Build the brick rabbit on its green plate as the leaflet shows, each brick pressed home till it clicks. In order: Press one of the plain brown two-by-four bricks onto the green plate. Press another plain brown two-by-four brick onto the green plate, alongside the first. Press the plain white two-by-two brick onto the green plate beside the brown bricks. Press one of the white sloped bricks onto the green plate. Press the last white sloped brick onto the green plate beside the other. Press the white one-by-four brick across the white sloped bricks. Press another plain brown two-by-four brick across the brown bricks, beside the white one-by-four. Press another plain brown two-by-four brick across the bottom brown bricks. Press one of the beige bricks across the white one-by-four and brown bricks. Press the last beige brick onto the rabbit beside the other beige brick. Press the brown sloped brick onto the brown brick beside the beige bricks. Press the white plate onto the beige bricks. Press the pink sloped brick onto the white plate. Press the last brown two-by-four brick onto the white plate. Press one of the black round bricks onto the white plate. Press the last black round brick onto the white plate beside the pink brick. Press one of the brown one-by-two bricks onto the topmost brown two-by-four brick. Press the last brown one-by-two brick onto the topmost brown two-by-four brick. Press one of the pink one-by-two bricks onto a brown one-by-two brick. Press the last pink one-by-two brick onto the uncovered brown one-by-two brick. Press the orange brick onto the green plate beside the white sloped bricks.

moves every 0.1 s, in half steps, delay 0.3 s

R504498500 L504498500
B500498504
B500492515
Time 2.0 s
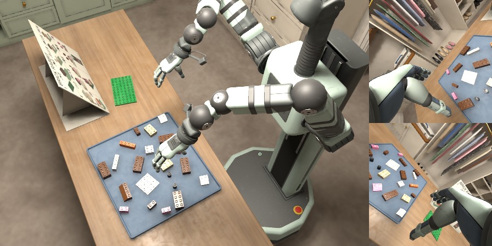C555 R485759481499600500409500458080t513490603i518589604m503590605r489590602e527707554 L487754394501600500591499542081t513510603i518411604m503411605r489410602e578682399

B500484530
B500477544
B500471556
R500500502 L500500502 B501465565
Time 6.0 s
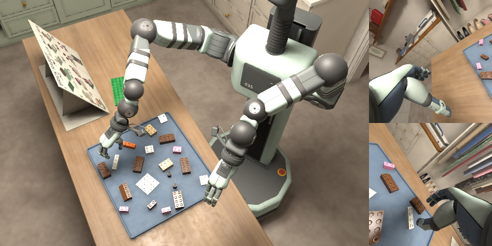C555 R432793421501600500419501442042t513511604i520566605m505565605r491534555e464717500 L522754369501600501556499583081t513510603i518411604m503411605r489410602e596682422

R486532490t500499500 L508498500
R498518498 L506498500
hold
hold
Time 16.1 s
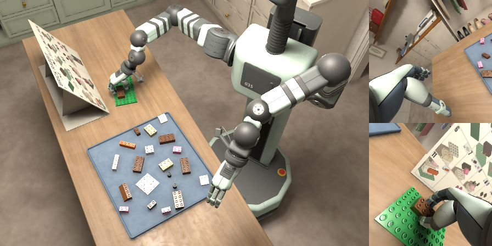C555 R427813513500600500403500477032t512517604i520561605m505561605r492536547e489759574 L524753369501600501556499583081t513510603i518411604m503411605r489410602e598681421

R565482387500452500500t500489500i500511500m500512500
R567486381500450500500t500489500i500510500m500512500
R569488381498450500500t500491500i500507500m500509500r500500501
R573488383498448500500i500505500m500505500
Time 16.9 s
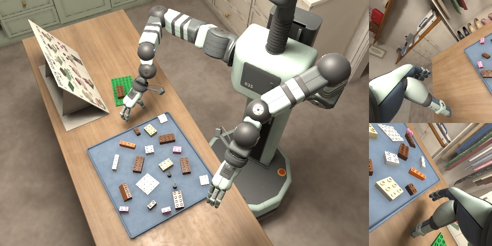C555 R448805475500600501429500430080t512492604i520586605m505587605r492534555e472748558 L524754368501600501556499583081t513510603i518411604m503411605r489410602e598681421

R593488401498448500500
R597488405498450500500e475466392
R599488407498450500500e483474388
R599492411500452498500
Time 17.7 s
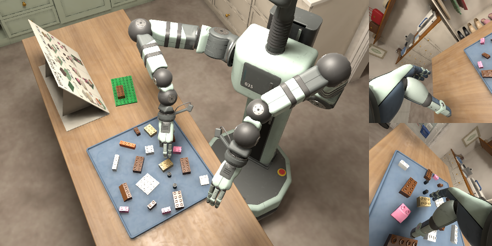C555 R486801433500600501495501400080t512492604i520587605m505587605r492534555e458732516 L524753368501600501556499583081t513510603i518411604m503411605r489410602e598681421

R518522486
R506514498
hold
R502500502500500500500
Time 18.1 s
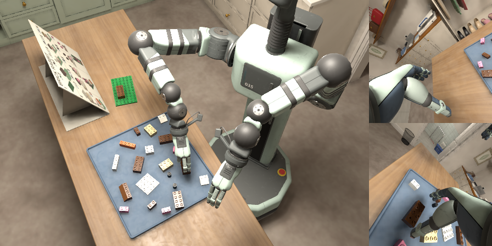C555 R500803421500600500517500401080t512492604i520587605m505587605r492534555e460731500 L524754368501600501556499583081t513510603i518411604m503411605r489410602e598681421

hold
hold
hold
hold
hold
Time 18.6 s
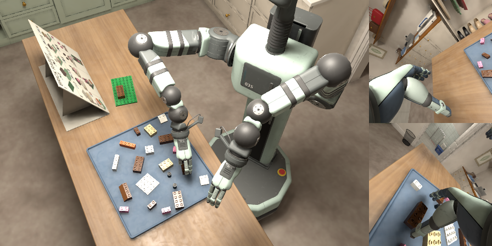C555 R500806420500600500517500402080t512492604i520587605m505587605r492534555e460732499 L524753368501600501556499583081t513510603i518411604m503411605r489410602e598681421

hold
R500506502t500504501i500498501m500499500
R498514504t500507501i500495501m500495500
R498526504i500495501
R498532504i500498500m500495500
R500528504t500503500i500501499m500495500
R502518502i500503498m500495500e498520500
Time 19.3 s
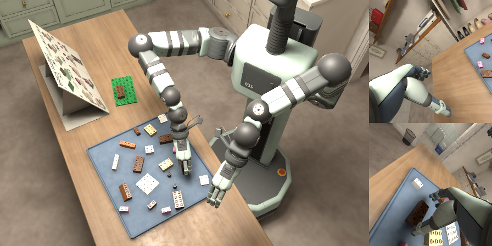C555 R500808421500600500517500402075t513496605i520583606m505585605r492534555e459733499 L524754368501600501556499583081t513510603i518411604m503411605r489410602e598681421

Rt500502500i500507498m500495500
R502502502t500502500i501508498m500495500
Rt500502500m500495500
Rt500502500m500495500
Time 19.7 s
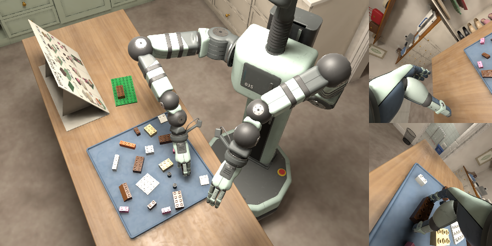C555 R499813421500600500517500402066t513500605i519579607m505579605r492534555e459736499 L524754368501600501556499583081t513510603i518411604m503411605r489410602e598681421

Rt500499500m500499500
Rt500513500i499494501m500494499r500500499
Rt501528498i499486503m500488498r500500497
Rt502537494i499482503m500483497
Rt501533495i499486502m500481497
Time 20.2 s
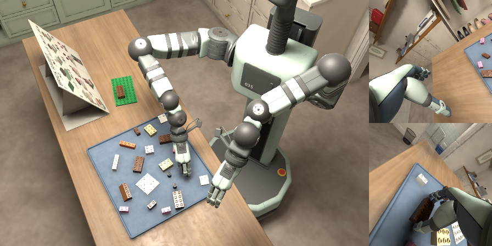C555 R499813421500600500517500402067t513501605i520587605m505575605r492534555e459737499 L524753368501600501556499583081t513510603i518411604m503411605r489410602e598681421

Rt501532493i499487500m500477495r500500498
Rr500500498
Rt501533493r500500498
Rr500500498
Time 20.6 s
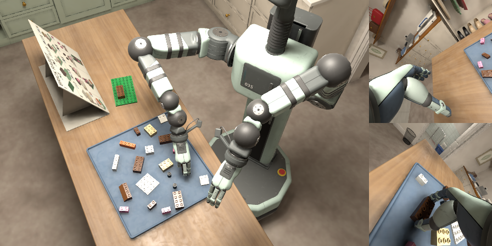C555 R499813421500600500517500402058t514507605i520578607m505577605r492534553e459737499 L524754368501600501556499583081t513510603i518411604m503411605r489410602e598681421

R502496500
R502482500i500489501m500478496r500501498
R500464502
R492442516500498500500
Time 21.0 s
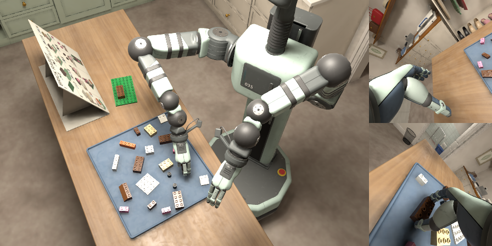C555 R499813421500600500517500402057t514506605i519577607m505576605r492534550e459737499 L524754368501600501556499583081t513510603i518411604m503411605r489410602e598681421

R478428538r500501498
R457440572500498500500
R439464601
R431484615500498500500
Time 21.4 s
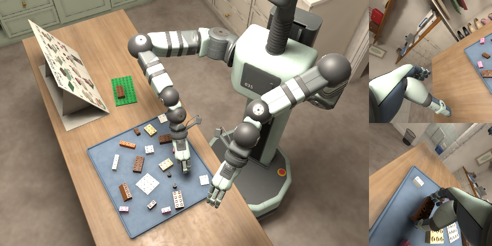C555 R499806422500600500518500402058t514506605i520577607m505576605r492535548e459733502 L524754368501600501556499583081t513510603i518411604m503411605r489410602e598681421

R429494615
R429502615502498500500
R429506615502498500500
R427508615
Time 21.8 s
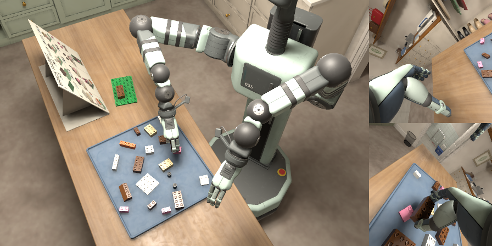C555 R486798441500600499519500402058t514506605i520577607m506576605r492536547e459734528 L524753369501600501556499583081t513510603i518411604m503411605r489410602e598681421

R427508615500498500500
R427506615e555538567
R425508617502498502500e549524551
R425508617502498502500e536510538
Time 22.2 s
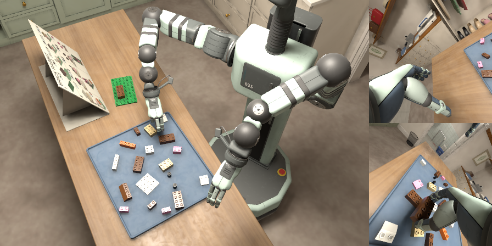C555 R471799465500600500520500402058t513506605i520577607m506576605r492536547e469747555 L524754369501600501556499583081t513510603i518411604m503411605r489410602e598681421

R427508615502498500500e526490528
R427512613502498500500e518464520
R431514607502498502500e508448512
R443518591e500452504
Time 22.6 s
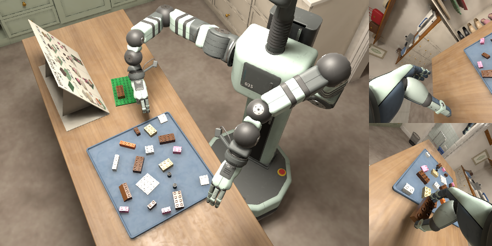C555 R455801489500600499522499402058t513506605i520577607m506576605r492536547e480754567 L524753369501600501556499583081t513510603i518411604m503411605r489410602e598681421

R457520570502498502500e492460496
R474522544e490478494
R488522522e492490496
R498514506t500533493r500501500e496494496
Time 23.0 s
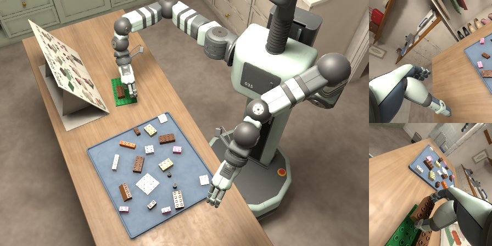C555 R440804510501600499523499403058t513506605i520577607m506576605r492536547e483745571 L524754369501600501556499583081t513510603i518411604m503411605r489410602e598681421

R502504502
hold
hold
hold
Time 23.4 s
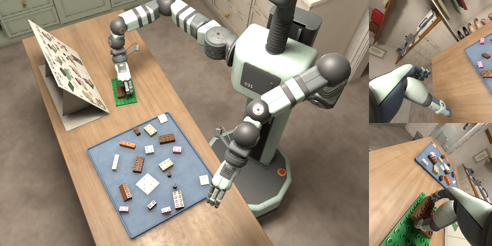C555 R436809516500600500524500403057t513506605i520577607m506576605r492536547e482742570 L524754368501600501556499583081t513510603i518411604m503411605r489410602e598681421

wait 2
R502502500
R498504500500498502500
R496508500
R496508498500498500500
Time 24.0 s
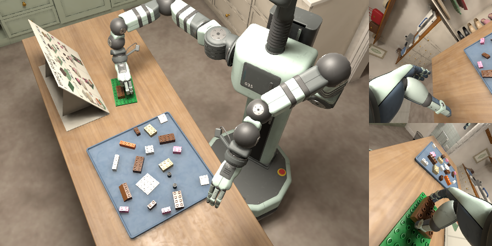C555 R436809516500600500524500403057t513506605i520577607m506576605r492537547e482742570 L524754368501600501556499583081t513510603i518411604m503411605r489410602e598681421

R496508500500498500500
R496506500500496502500
R500506500
R502504500
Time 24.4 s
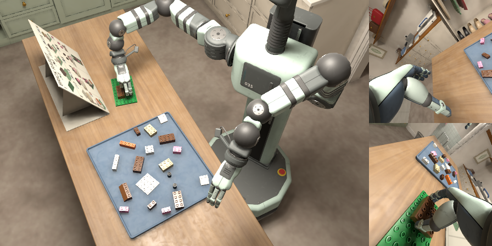C555 R435811516500600500525500403057t513506605i520577607m506576605r492537547e481742569 L524754369501600501556499583081t513510603i518411604m503411605r489410602e598681421

R502506502
R500508504
R502508504
R502512506
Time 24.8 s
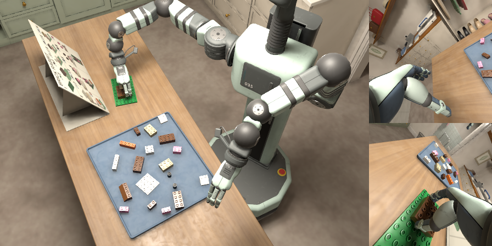C555 R434812516499600500527500404057t513506605i520577607m506576605r492537547e480742568 L524754369501600501556499583081t513510603i518411604m503411605r489410602e598681421

R500514506
R500518508
R500522508t502532494i499489501m499477496
R500524510t502533494i499488501m499479497
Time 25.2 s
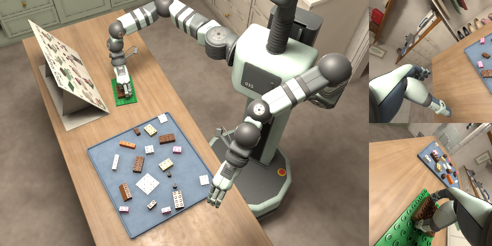C555 R434813516499600499527499404057t513507605i520577607m506576605r492537547e479742568 L524753368500600501556499583081t513510603i518411604m503411605r489410602e598681421

hold
hold
hold
R502508502t501522498i499491501m500486499
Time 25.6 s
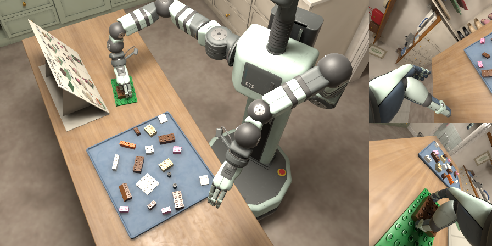C555 R434814516499600499527499404058t513507605i520578607m505577605r492537547e479742567 L525754368500600501556499583081t513510603i518411604m503411605r489410602e598681421

R502502498t500505500i500498500m500496500
R502502498t500499500i500501500m500501500
hold
R504500500i500501500m500501500
R504496500t499500500i500501500m500501500
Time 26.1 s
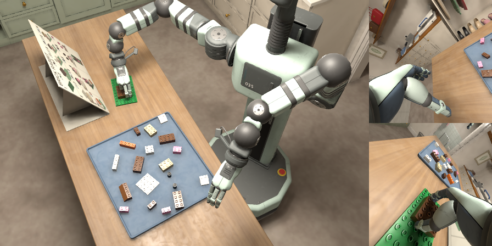C555 R434814516499600499527500404059t513505605i520578607m505577605r492537547e479742567 L524754369501600501556499583081t513510603i518411604m503411605r489410602e597682421

R504484500t500497500i500503500m500504500
R502472500t500492499i500505499m500508500r500499503
R502468500t500489499i500506498m500506500r500498505
R504474500t500492499i500506498m500503500r500498505
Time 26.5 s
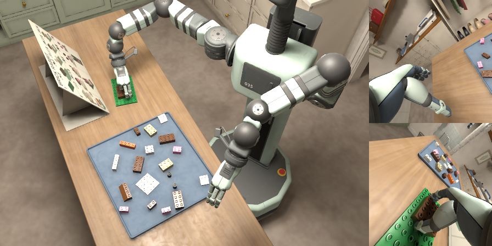C555 R434814516499600500527500404063t513504605i520580607m505579605r492537547e479742568 L524754369501600501556499583081t513510603i518411604m503411605r489410602e598681421

R504484500t500497500m500499500r500498505
R502492500r500499504
Ri500504499
Ri500503499r500500502
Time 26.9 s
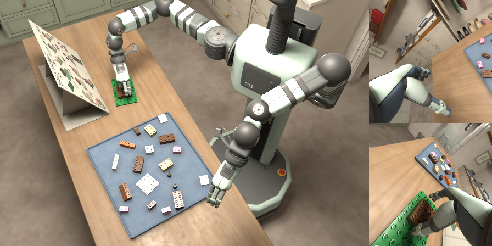C555 R434808516499600500527500404078t513494604i520585606m505585605r492534552e480742568 L524753368501600501556499583081t513510603i518411604m503411605r489410602e598681421

Ri500502499
Ri500499500
hold
R502500500i500498501
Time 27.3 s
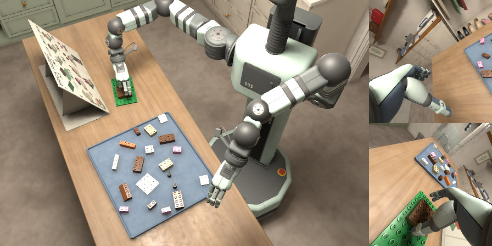C555 R434808516499600500527500404079t512495604i520588605m505584605r492534555e480741568 L524753368501600501556499583081t513510603i518411604m503411605r489410602e598681421

Ri500498500
Ri500497500
Ri500497500
hold
R504492498t500505500i500496500m500496500
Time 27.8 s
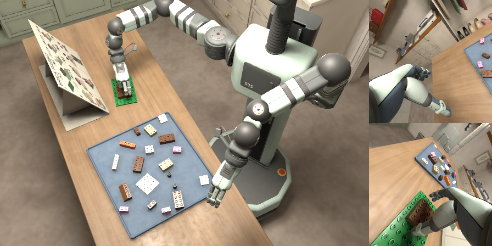C555 R434808516499600500527500404078t512495604i520586605m505584605r492534555e480741568 L524753369501600501556499583081t513510603i518411604m503411605r489410602e598681421

R506482494t500508500i500493500m500492500
R512476474t500511500i500491500m500490500
R523476446500502500500t500505500i500494500m500495500
R533480418t500505500i500494500m500495500
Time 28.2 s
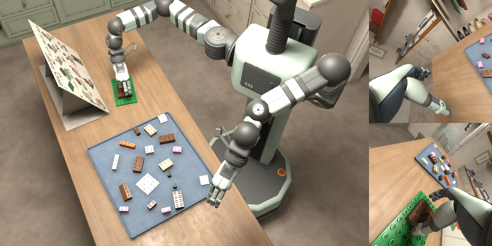C555 R434808515499600500527500404075t513496604i520583605m505584605r492534555e480741568 L524754369501600501556499583081t513510603i518411604m503411605r489410602e598681421

R541484396500502500500t500505500i500498500m500498500
R547488383t500513500i500494501m500494500r500500498
R549490381498504500500t500501500i500499500m500498500r500501500
R547490383r500500501
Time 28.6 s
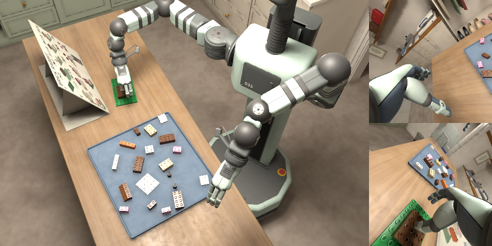C555 R438803505499600500526500403057t513504604i520574605m505575605r492534555e479742568 L524753369501600501556499583081t513510603i518411604m503411605r489410602e598681421

R547492383r500500501
R547494381500502500500
R549496381500504500500
R547498385
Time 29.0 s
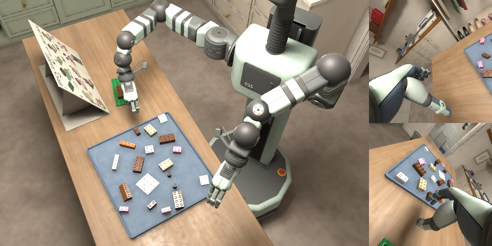C555 R448801481499600500524500403048t513510604i520571605m505571605r492534555e473744561 L524754368501600501556499583081t513510603i518411604m503411605r489410602e598681421

R543500392498502500500
R537504406498502500500e469506416
R531510426
R523516450500502500500
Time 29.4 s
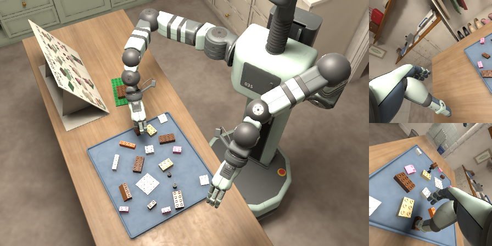C555 R458801456499600501522501403052t513507604i520571605m505572605r492534556e464743545 L524754368501600501556499583081t513510603i518411604m503411605r489410602e598681421

R512520474
R506516492
R504508500
hold
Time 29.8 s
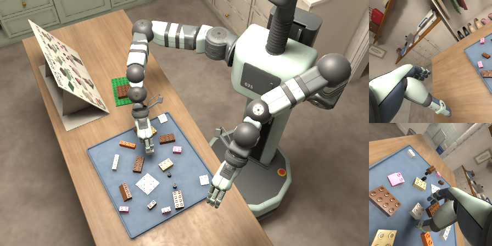C555 R464803440500600500521500402052t513507604i520571605m505572605r492534556e459744531 L524754368501600501556499583081t513510603i518411604m503411605r489410602e598681421

hold
hold
hold
hold
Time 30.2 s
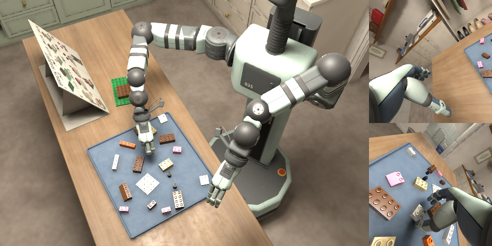C555 R465805439500600500521500402052t513507604i520571605m505572605r492534556e459745529 L524753369501600501556499583081t513510603i518411604m503411605r489410602e598681421

hold
R502506500t500504500i500496500m500497500
R502514500t500506500i500495500m500495500
R502526500i500495500
R500532500t500505500i500495500m500495500
R502526500t500504500i500495500m500495500
R502516502t500504500i500495500m500495500
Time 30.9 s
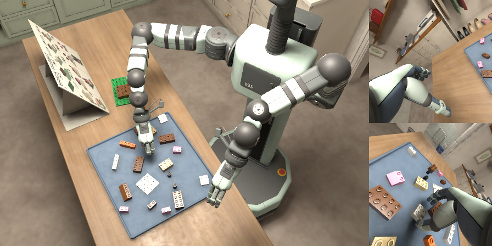C555 R465807439500600500521500402047t513510604i520569605m505569605r492534556e458745529 L524753369501600501556499583081t513510603i518411604m503411605r489410602e598681421

R504508502t500504500i500495500m500495500
R502502502t500504500i500495500m500495500
Rt500504500i500495500m500495500
Rt500504500i500495500m500495500
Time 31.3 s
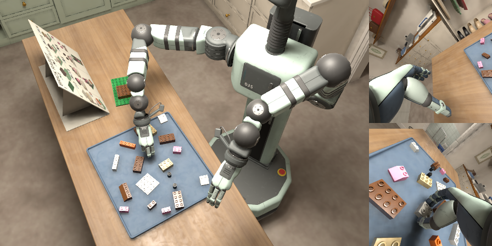C555 R464812439500600500521500402035t513515604i520563605m505563605r492534556e458747529 L524754368501600501556499583081t513510603i518411604m503411605r489410602e598681421

Rt500504499i500499499m500499499
Rt501514497i499495499m500495498r500500498
R502496500t502523493i499491497m500491496
R502484500t502524493i499489497m500489496r500500497
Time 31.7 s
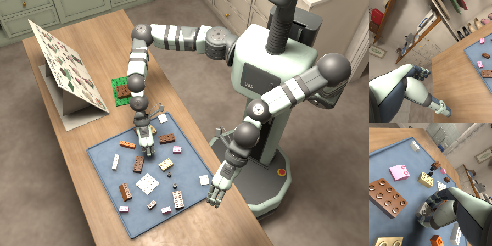C555 R464813439500600500521500402029t513517605i520558605m505559605r492534556e458747529 L524754368501600501556499583081t513510603i518411604m503411605r489410602e598681421

R502470502500502498500t502523493i499487497m499488496
R494454518500518500500r500500498
R484448540500536500500m499488496r500500498
R473458568500554500500r500500498
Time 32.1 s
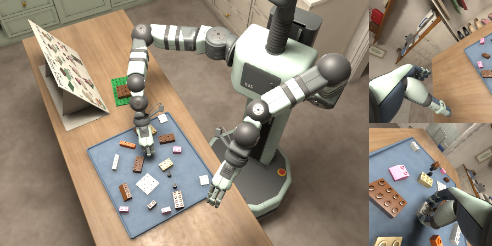C555 R464812439500600500521500402026t513520604i520558605m506559605r492534554e458747529 L524754368501600501556499583081t513510603i518411604m503411605r489410602e598681421

R461474588500564500500
R455486598500568502500t502524492r500500498
R455494600500570502500
R455498600500570500500
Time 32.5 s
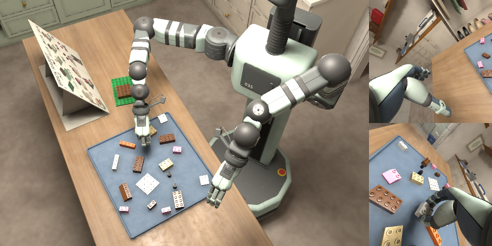C555 R461803446501600500498500400026t513519604i520558605m505558605r492534551e461744539 L524754368501600501556499583081t513510603i518411604m503411605r489410602e598681421

R455502600502568500500r500501498
R455504600502568500500
R455504600500570502500e534496542
R457506596500566502500e528490534
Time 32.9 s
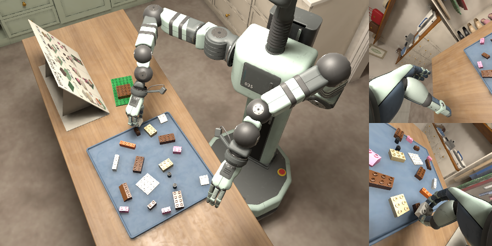C555 R450801467500600499450500414026t513519604i520558605m505558605r492534549e470744556 L524753369501600501556499583081t513510603i518411604m503411605r489410602e598681421

R463512588502560500500r500501499
R469516572502550500500
R475518556500538500500
R484522536500524500500
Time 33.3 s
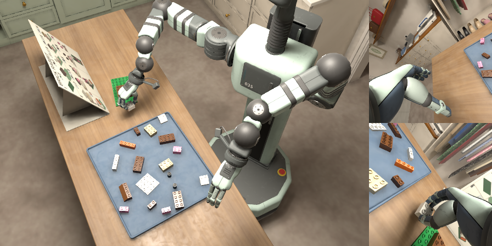C555 R440803488500600499415500448026t513520604i520558605m505558605r492535548e477743566 L524754369501600501556499583081t513510603i518411604m503411605r489410602e598682421

R496520518
R502512506502502502500
R502504500
hold
